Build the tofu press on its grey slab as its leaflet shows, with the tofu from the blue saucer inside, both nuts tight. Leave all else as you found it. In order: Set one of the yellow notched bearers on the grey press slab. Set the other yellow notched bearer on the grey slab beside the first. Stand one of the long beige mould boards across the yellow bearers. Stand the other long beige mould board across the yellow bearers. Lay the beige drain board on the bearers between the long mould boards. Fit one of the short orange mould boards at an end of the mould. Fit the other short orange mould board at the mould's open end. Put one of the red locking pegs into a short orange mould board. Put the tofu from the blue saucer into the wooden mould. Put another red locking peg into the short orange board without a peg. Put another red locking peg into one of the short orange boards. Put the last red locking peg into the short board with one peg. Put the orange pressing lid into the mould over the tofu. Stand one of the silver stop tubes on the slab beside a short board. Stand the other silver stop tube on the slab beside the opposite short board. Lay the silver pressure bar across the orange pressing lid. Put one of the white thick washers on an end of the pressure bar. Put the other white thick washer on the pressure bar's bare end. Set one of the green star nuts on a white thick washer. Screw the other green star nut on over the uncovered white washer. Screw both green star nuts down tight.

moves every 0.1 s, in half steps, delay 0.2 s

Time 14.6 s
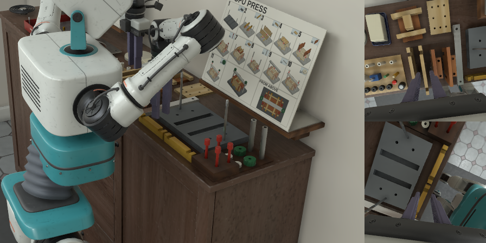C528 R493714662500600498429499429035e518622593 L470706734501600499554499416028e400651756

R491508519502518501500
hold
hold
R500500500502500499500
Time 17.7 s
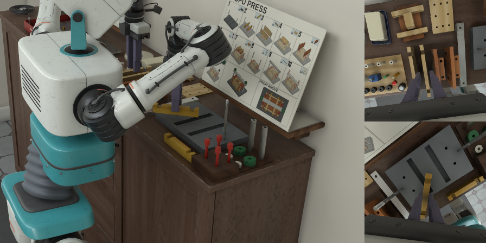C528 R508715674500600500493500400017e524634602 L470708734500600500555500416028e399652756

R545514512501430498500e512530505
R525508508501454498500e507516502
R509502504500478500500
R502500501500494500500
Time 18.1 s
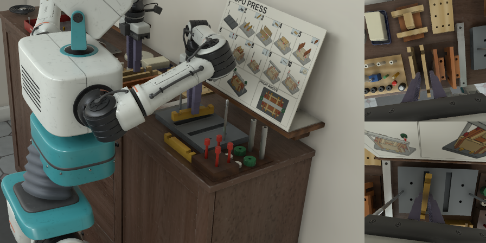C528 R520718678500600500549500413017e528643603 L470708734500600500555500416028e399652756

R500500500
hold
hold
R500504500
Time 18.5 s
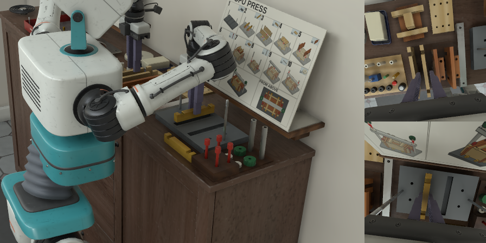C528 R521719678500600501554500416017e528644603 L470708734500600500555500416028e399652756

R500510500
R500512500
R500510500
R500510500
R500510500
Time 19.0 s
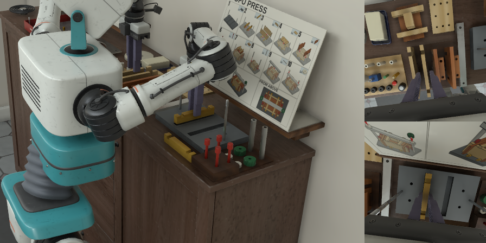C528 R521720678500600501554500416017e529645603 L470708734500600500555500416028e399652756

R500512500
R500512500500498500513
R500508500
hold
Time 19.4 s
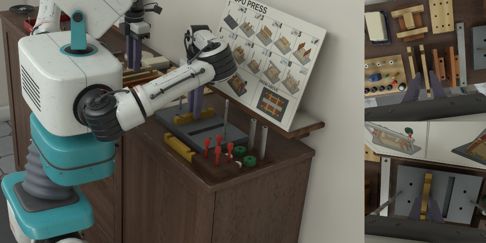C528 R521722678500600501554500416017e529646604 L470708734500600500555500416028e399652756

hold
hold
hold
hold
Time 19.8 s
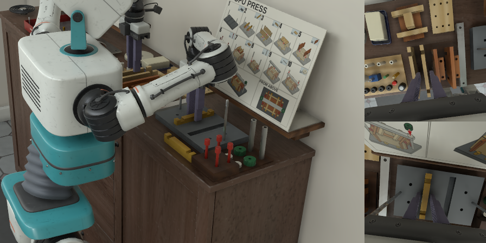C528 R521723678500600501555500416030e529646604 L470708734500600500555500416028e399652756

hold
R500480500
R498460494500506500500
R492454471500540500500
R481460441500574500504e495450445
R477478417500592500500
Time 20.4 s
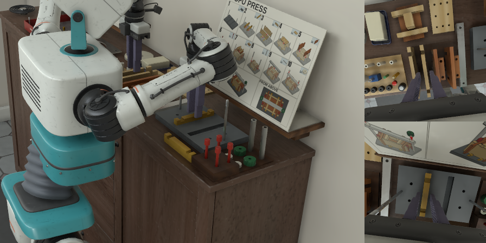C528 R521719678500600501553500415030e529644603 L470708734500600500555500416028e399652756

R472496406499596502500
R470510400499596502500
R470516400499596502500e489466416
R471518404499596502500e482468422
